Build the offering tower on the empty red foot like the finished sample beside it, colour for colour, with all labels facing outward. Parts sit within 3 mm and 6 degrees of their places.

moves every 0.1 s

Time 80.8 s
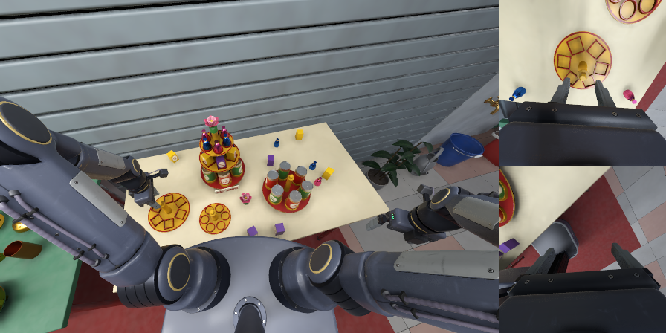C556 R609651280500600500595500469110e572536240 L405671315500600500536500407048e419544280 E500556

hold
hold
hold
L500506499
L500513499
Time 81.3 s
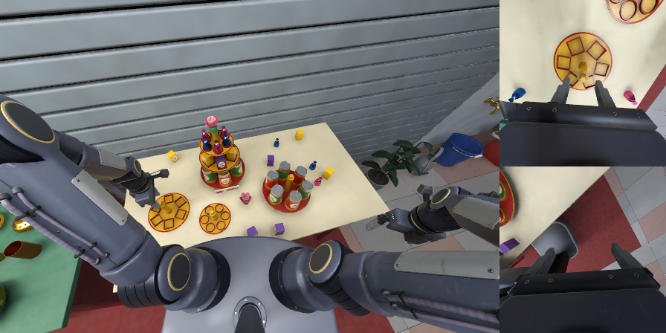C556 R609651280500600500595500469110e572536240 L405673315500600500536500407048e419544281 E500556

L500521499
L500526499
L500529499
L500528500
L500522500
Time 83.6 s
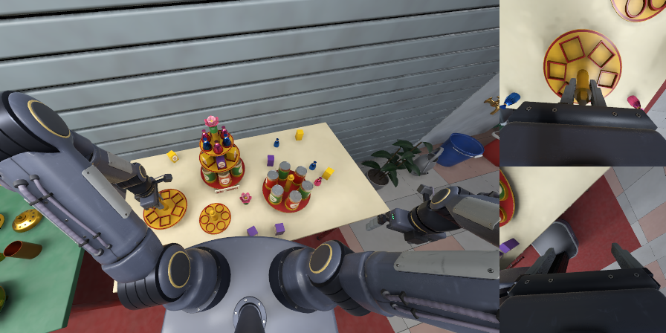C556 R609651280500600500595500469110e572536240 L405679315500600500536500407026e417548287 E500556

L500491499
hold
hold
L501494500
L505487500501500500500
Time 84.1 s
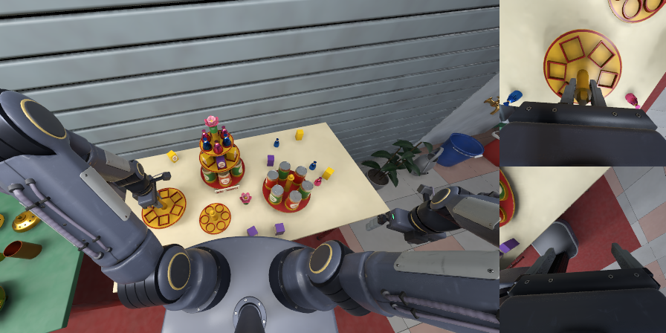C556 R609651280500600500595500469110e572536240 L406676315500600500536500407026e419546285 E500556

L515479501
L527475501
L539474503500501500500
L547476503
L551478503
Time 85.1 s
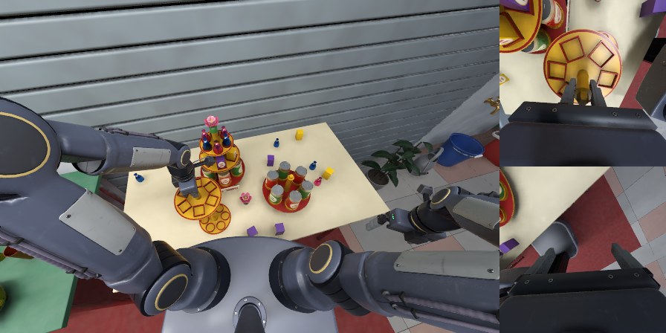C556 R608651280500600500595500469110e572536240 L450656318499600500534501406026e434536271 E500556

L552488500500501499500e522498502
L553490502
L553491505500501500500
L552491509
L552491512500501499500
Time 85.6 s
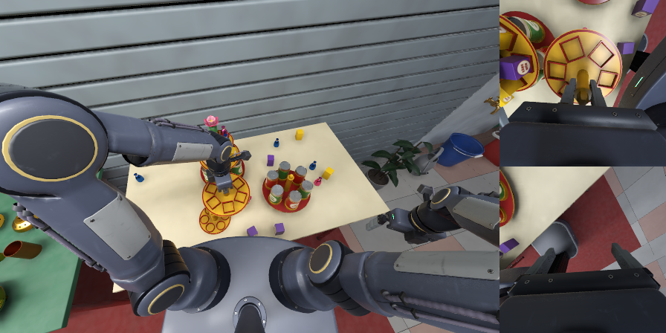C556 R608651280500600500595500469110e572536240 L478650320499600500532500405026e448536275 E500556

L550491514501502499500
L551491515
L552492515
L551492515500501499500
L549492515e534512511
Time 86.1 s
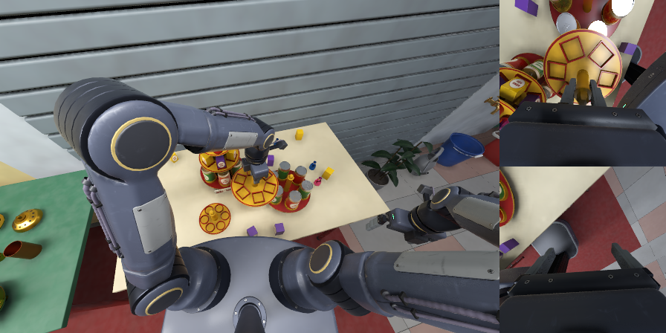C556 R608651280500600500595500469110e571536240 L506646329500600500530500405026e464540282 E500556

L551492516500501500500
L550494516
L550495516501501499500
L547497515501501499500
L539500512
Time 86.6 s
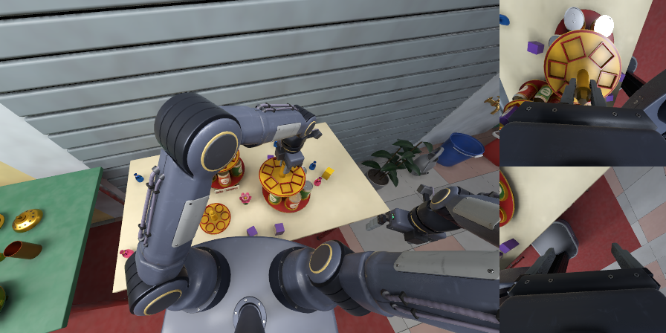C556 R608651280500600500595500469110e571536240 L533644338499600500528500404026e483550289 E500556

L529504509
L516509505
L505513501
L499514499
L498514499
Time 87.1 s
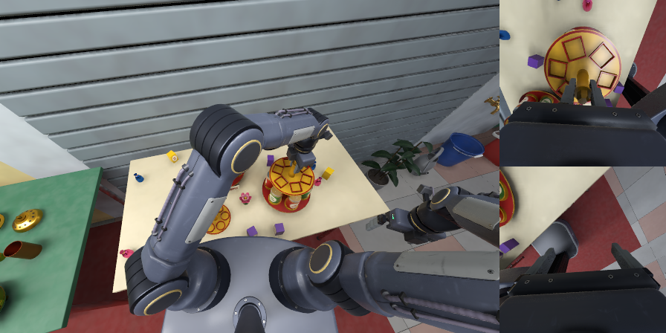C556 R608651280500600500595500469110e571536239 L541650341500600500528501404026e489557292 E500556

L499512500
L499510500
L499505500
hold
hold
L499500500
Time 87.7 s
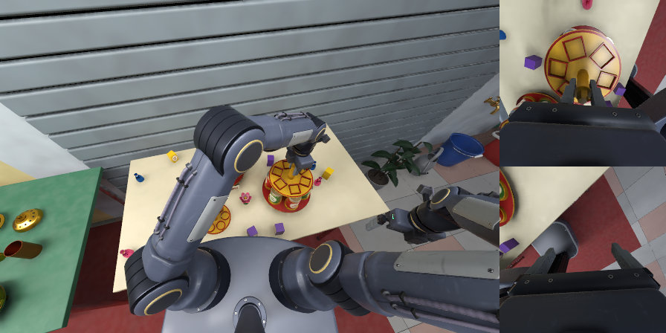C556 R608651280500600500595500469110e572536240 L542653341500600500528500404026e490558294 E500556

L499496499
L499487499
L499479499
L499481500
L499488499
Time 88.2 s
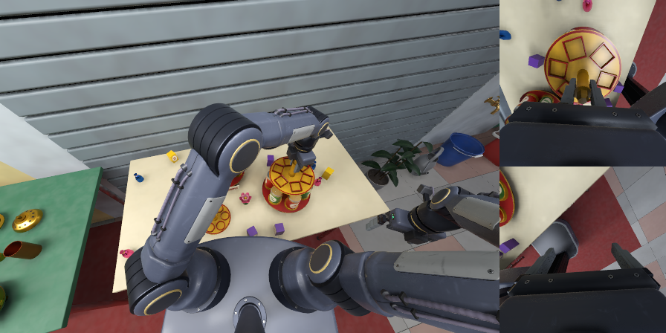C556 R608651280500600500595500469110e571536240 L541647341500600501528501404026e489556292 E500556

L499494499
L500496499
hold
hold
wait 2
L498499499
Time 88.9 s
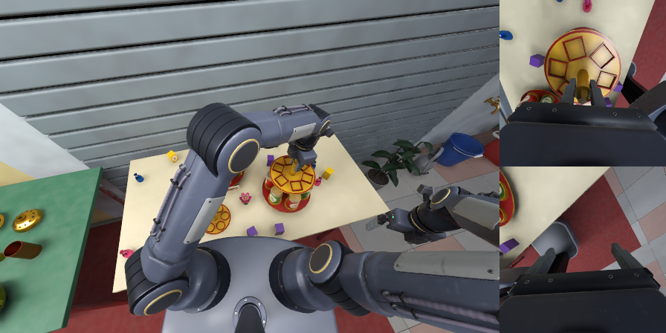C556 R608651280500600500595500469110e571536240 L542646341500600501528501404026e488556292 E500556

hold
L498498499
hold
hold
hold
L499501499500499500500
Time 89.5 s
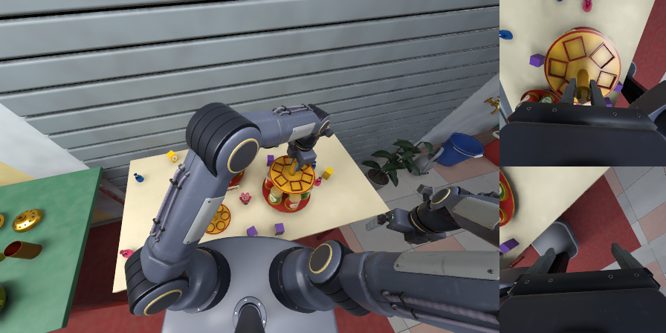C556 R608651280500600500595500469110e571536240 L541646341500600501529501404026e488556292 E500556

L499504499500497500500
L498506499500496500500
L498507499500496500500
L499509499
L499512499
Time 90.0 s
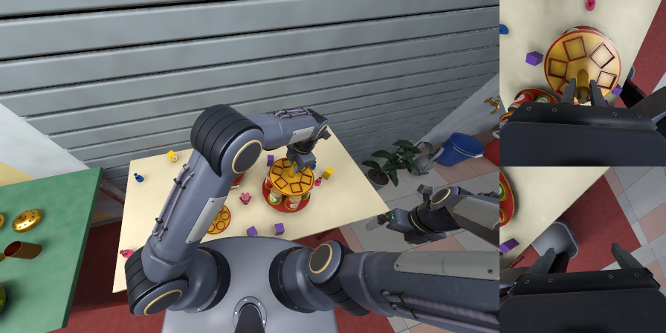C556 R608651280500600500595500469110e571536240 L541651341500600500534500406026e489557293 E500556

L498512499499500500500
L498510499
hold
L499504499
hold
hold
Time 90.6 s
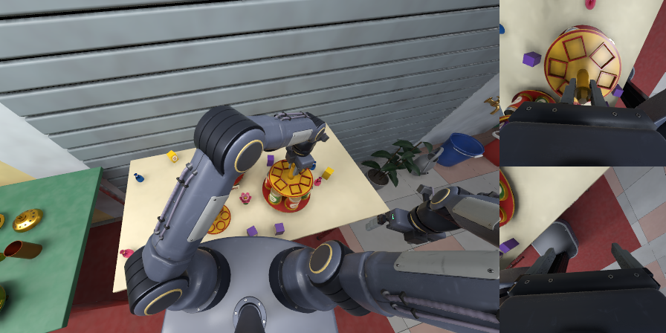C556 R608651280500600500595500469110e571536240 L541653341500600499534500406026e490558294 E500556

L499499500500500500500
hold
hold
L499499499
L499498499500500500500
hold
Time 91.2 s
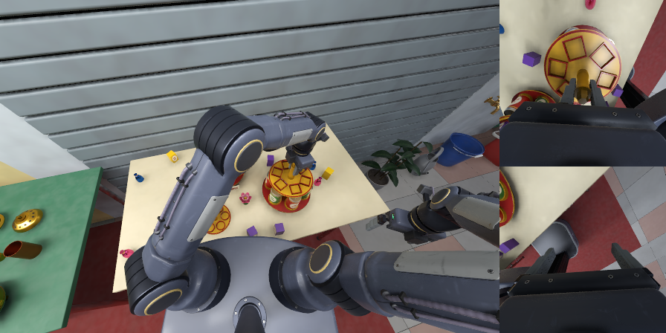C556 R608651280500600500595500469110e571536240 L541653341500600499534499406026e490558294 E500556

hold
hold
hold
L499499499500500500513
hold
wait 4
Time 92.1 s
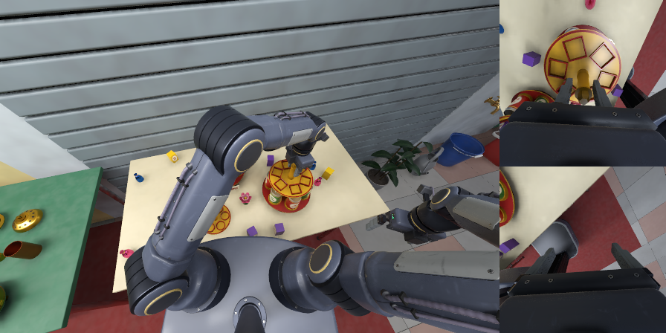C556 R608651280500600500595500469110e571536240 L541653341500600499534499406039e490558294 E500556

L499497499501500500500
L499493499
L498483498
L498469498
L496463499500499500500
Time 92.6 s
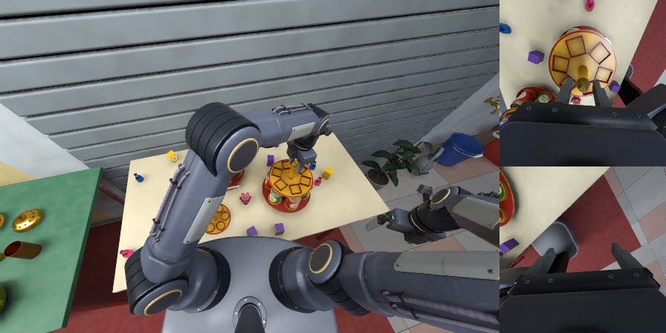C556 R608651280500600500595500469110e571536240 L541644340500600500534500406039e488556292 E500556

L491467499500496500500
L479474500500492500500
L464483501500487500500
L453490502500483500516
L448495501500482500500
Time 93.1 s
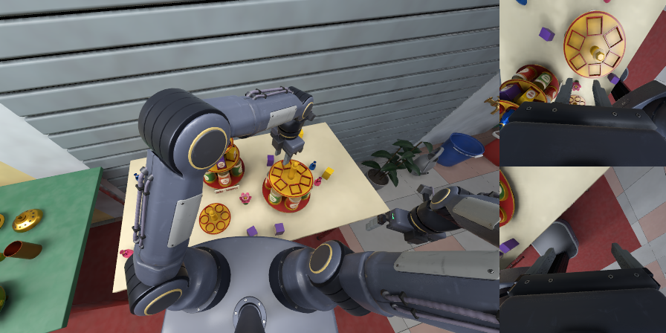C556 R608651280500600500595500469110e571536240 L524634341500600500554500416039e477547287 E500556

L447499501500482500500
L444502501500481500500
L444504501500481500500e476489489
L446504500500482501500
L447504500500482501500
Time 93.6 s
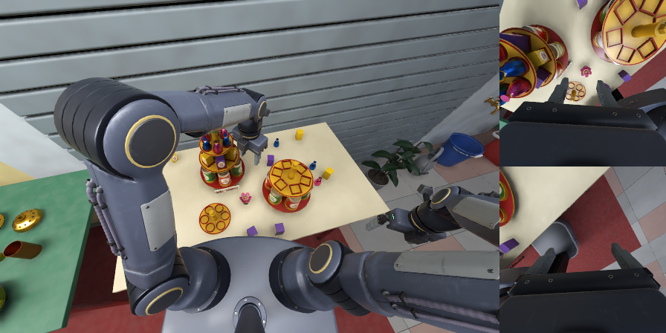C556 R608651280500600500595500469110e572536240 L498635342500600500577500437055e463540282 E500556

L445505500500481500500
L444506499500481500500
L446505499500482500500
L446505500500482501500
L445507502500481501500
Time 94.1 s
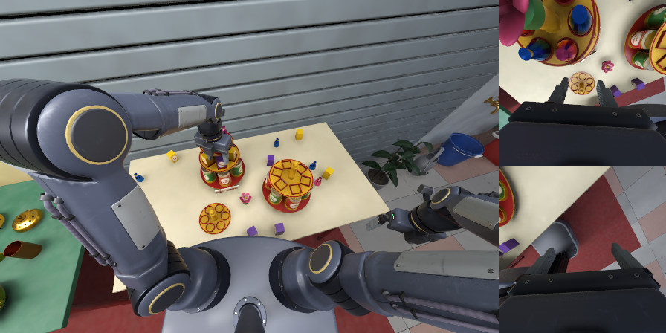C556 R608651280500600500595500469110e572536240 L469638342500600500595500467055e450537278 E500556

L447509504500481500500
L448511507500481500500
L449513511500481500500e494505513
L451515516500482501500
L453518520500482501500
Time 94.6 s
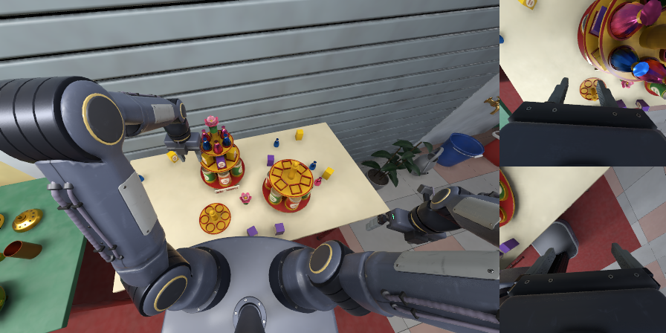C556 R608651280500600500595500469110e572536240 L439646348500600499600500506055e445540284 E500556

L455520524501481500500
L458521526501481500500
L461522528500481500500
L463523530500482500500
L464524531501482501500
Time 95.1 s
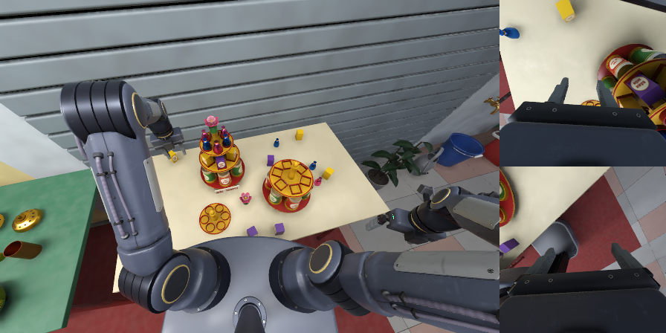C556 R608651280500600500595500469110e572536240 L417658363500600499592500540055e441552303 E500556

L465526532501481501500
L467526533501481500500
L468527533501481500500
L469528533501481500500
L472529531501482500500
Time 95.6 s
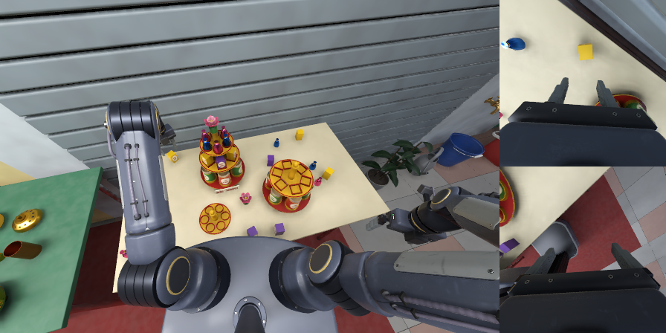C556 R609651280500600500595500469110e572536239 L401672379500600499574500567055e434573320 E500556

L477528527501484500500
L483523520501488500500
L491516511500493500500
L496510504500496500500
hold
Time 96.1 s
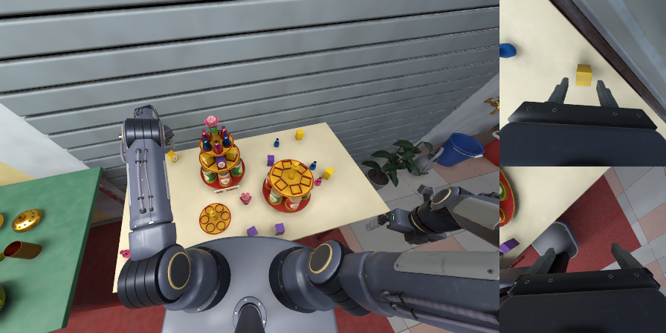C556 R609651280500600500595500469110e572536239 L393683388501600499560500580055e428591327 E500556

L500500500
hold
hold
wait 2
L501498499
hold
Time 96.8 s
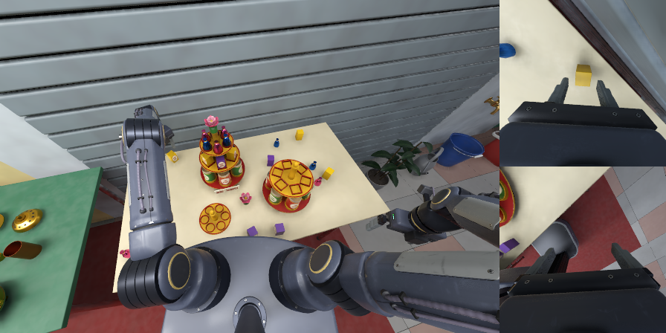C556 R609651280500600500595500469110e572536239 L393683388500600500560500580055e428591327 E500556

hold
L500499499
hold
L500500499
L500505499
L500513499
L500521499501500501500
L500525499
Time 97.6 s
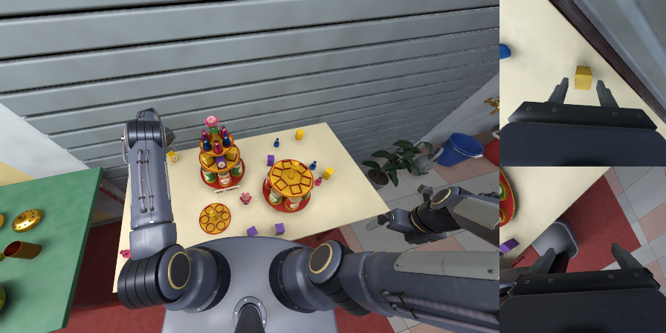C556 R609651280500600500595500469110e572536239 L393687388500600500560500580055e428594328 E500556

L500523499
L500517499
L500508499
hold
hold
L500499500500500500476
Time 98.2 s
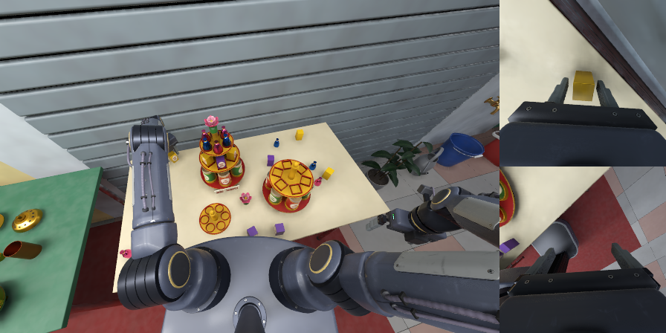C556 R609651280500600500595500469110e572536239 L393696388500600500560500580055e427599329 E500556

hold
hold
hold
hold
hold
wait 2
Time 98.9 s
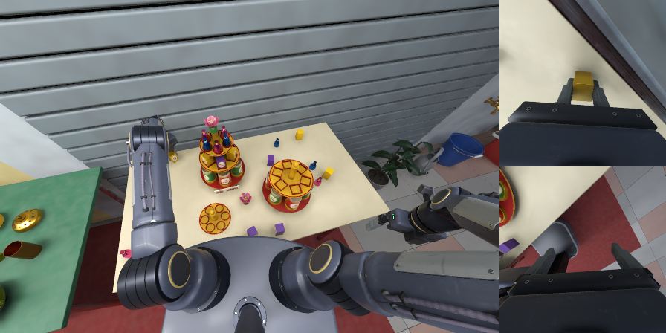C556 R609651280500600500595500469110e572536239 L393696388500600500560500580033e427599329 E500556

L500493499
L500486499
L501475499
L501469498e505482497
L500472499e504486498
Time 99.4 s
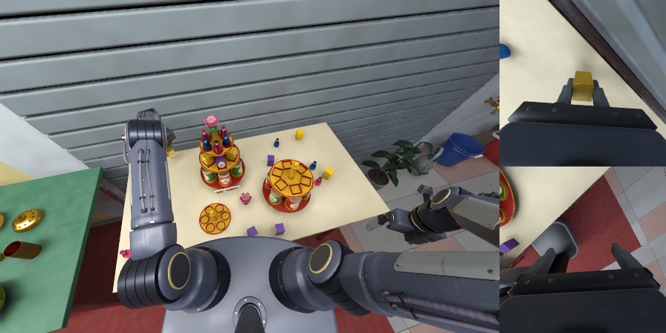C556 R609651280500600500595500469110e572536239 L393687388500600500560500580033e428593327 E500556

L500481499e502492499
L500491499
hold
hold
hold
L501493498500500499500
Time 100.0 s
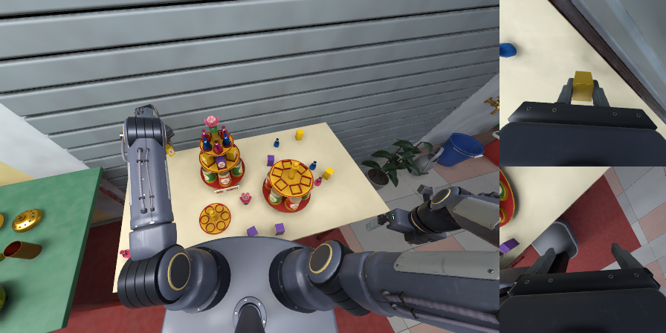C556 R609651280500600500595500469110e572536239 L393682388500600500560500580033e429590327 E500556

L504487494500502499500
L512480485500507500500
L520475476500512500500
L527474468500516500500
L532477462500518500500
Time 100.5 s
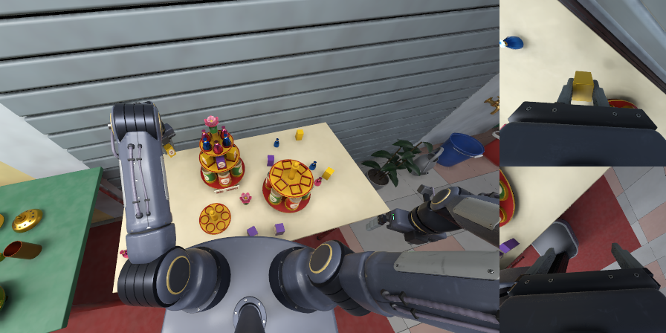C556 R609651280500600500595500469110e572536239 L401672379500600500572500569033e434573320 E500556

L535480460499518500500
L537481459499519500500
L538483459500519500500
L538484460500518499500
L540485461499518499500
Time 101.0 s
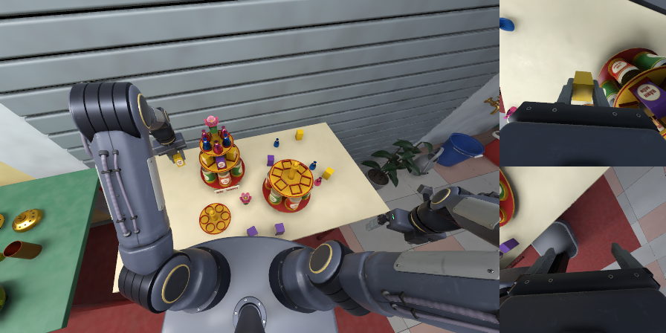C556 R608651280500600500595500469110e572536240 L421662358500600501591499541033e442552303 E500556

L541485464499518500500
L544485466499519500500e514479469
L546485469499519500500
L549486474500519500500
L551486479500518500500
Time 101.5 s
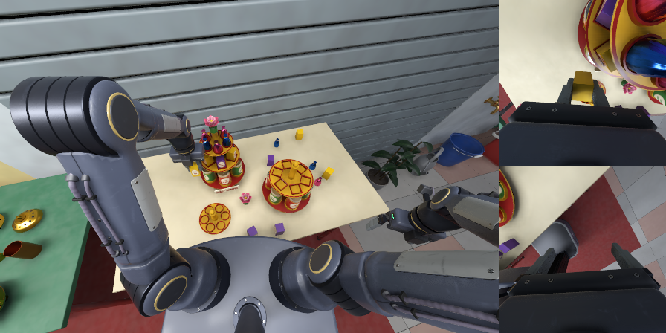C556 R608651280500600500595500469110e572536240 L446655342500600500600500507033e448541286 E500556

L553488484499518500500
L553490489499518500500
L555491493500518499500
L555492495500518499500
L556494495500519499500
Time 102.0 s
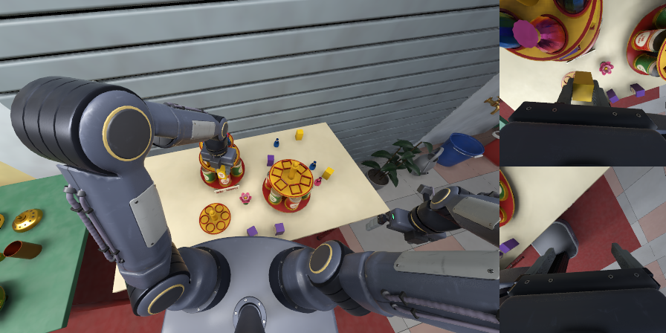C556 R608651280500600500595500469110e572536240 L472650337500600500597500476033e457539281 E500556

L556495494500519500500e526504501
L556496494500518500500e527505501
L556497493500518499500e526507502
L556498493500519499500
L555499493500518500500
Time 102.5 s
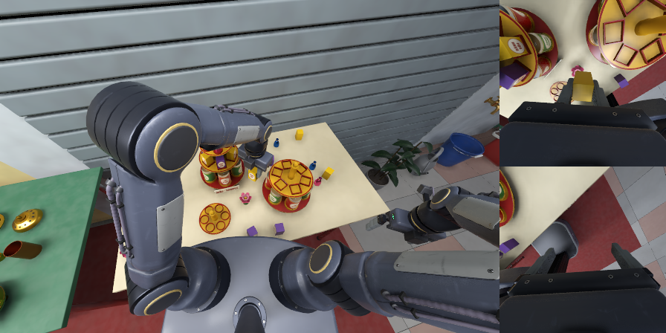C556 R608651280500600500595500469110e571536240 L506648334500600499581500441033e471542282 E500556

L553501493500518500500
L550504492500516499500
L538509494500511499500
L525512496500505499500
L512514498
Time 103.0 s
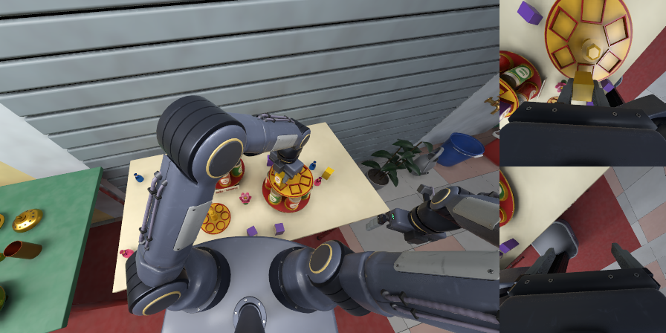C556 R608651280500600500595500469110e571536240 L529652331499600499565500424033e483549286 E500556

L503514498
L498514498
L499511499
L499506500
hold
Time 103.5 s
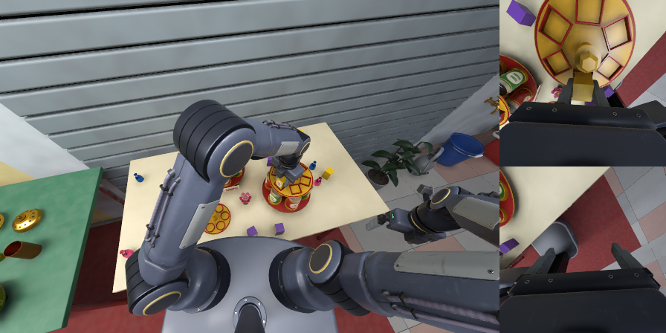C556 R608651280500600500595500469110e571536240 L530658331500600499565499424033e486552288 E500556

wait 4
L498499499
hold
hold
hold
L499500499500500500509
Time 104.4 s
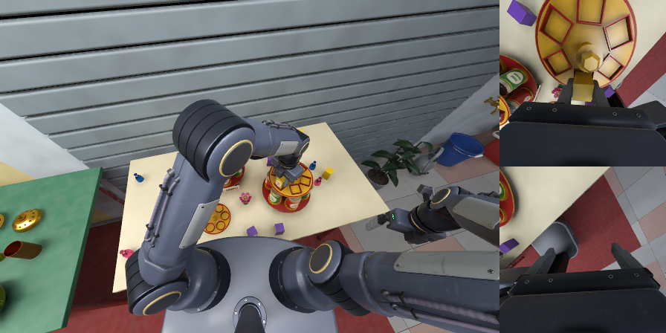C556 R608651280500600500595500469110e571536240 L530658331500600499565499424033e486552288 E500556

hold
hold
hold
L499499499
hold
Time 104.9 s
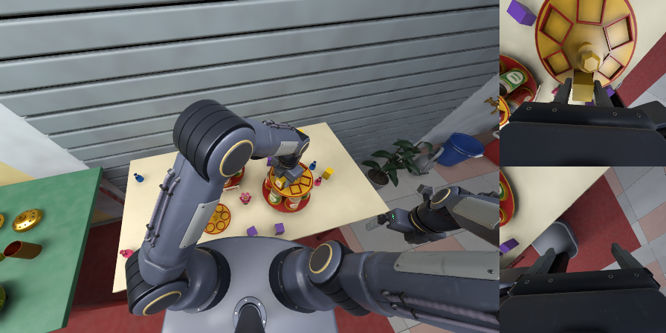C556 R608651280500600500595500469110e571536240 L530659331500600499565499424042e486552288 E500556

R498500502500500500460 L499496499
R498501507500500500460 L499490499501500500500
R497504516500501500460 L498483499
R496508527500503500500 L496478498
R494512538500505500460 L488479497
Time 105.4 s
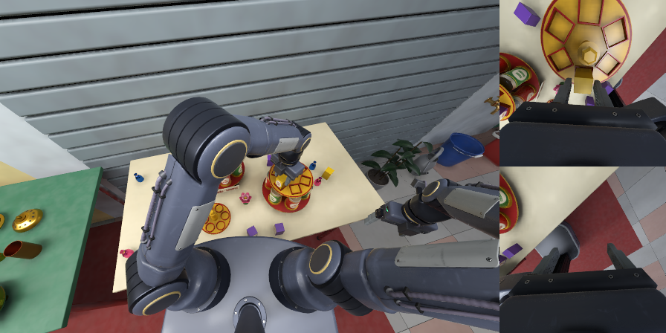C556 R607653288500600500594500467087e575536246 L529652331500600500565500424042e483549286 E500556

R493514544500507500468 L475486494
R492515548500508500500 L462492491500500500540
R492515549500508499500 L451495488500500500540e470483487
R493515548501507499500 L446498487500500500540
R493515548501507500500 L445500487500500500540
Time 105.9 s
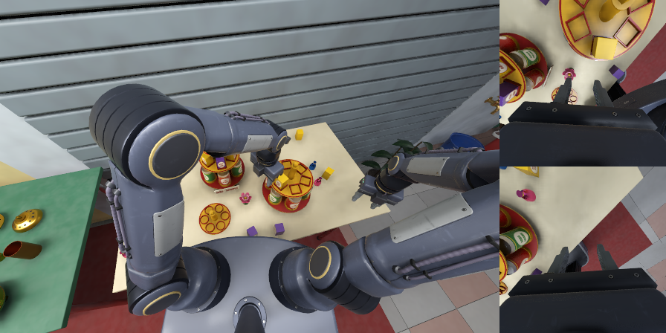C556 R604661313500600499589499454055e584542268 L509648326500600500565500424042e469540279 E500556

R493516550501508500500 L443501488500500501540
R493516550501508500500 L443502488500500501540
R493515549501507500500 L444503488500498500540
R493515548500507500500 L445504489500493500527
R493516549500508500500 L444506490500489501500
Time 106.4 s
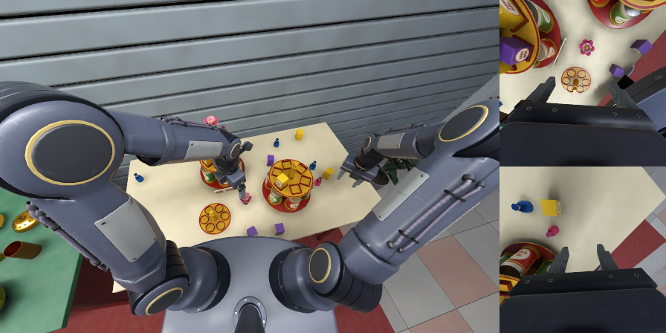C556 R600670340500600499582500442055e585552292 L479650320501600500568500427110e449535273 E500556

R493516548501508500500 L445508492500487501500
R494518543501507499500 L445510492500486500500
R495521536501506499500 L445511491500486500500
R496519526501504500500 L446510488500486501500e483500492
R497514516 L447507483500486501500
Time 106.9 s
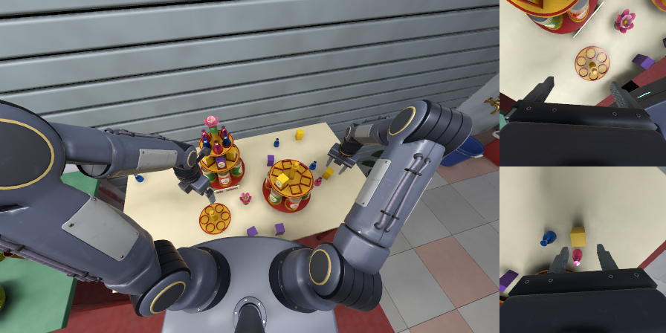C556 R597681362500600499574499433055e583566309 L450655315500600500585500447110e436535267 E500556

R499507507501501500500 L449503478500486501500
L450500473500485500500
R500500500 L450497471500485500500
L452496471500486501500
L452495469500486501500
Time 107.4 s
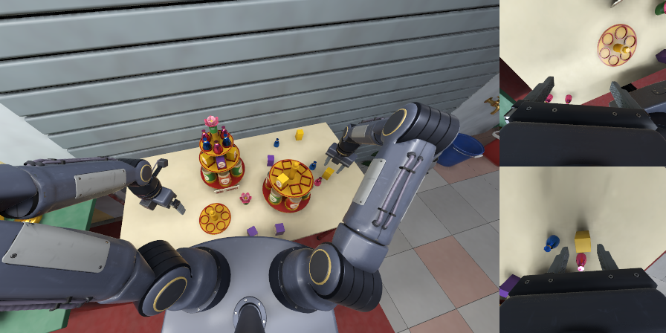C556 R597683364500600500573500432055e583568311 L423655301501600501596500471110e420537249 E500556

L453494469500486501500
L453493469499486501500
L454493470499486501500e489515456
R500499499 L455493470500486501500e495514461
L459493472500487501500e500510469
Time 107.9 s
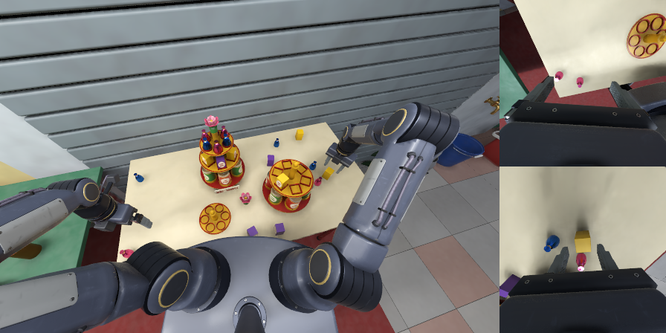C556 R597683364500600500573500432055e583568311 L399652284500600501600500497110e412545224 E500556

L468493477499490501500
L478495485499494501500
L488497492500497501500
hold
L499499499500499500500
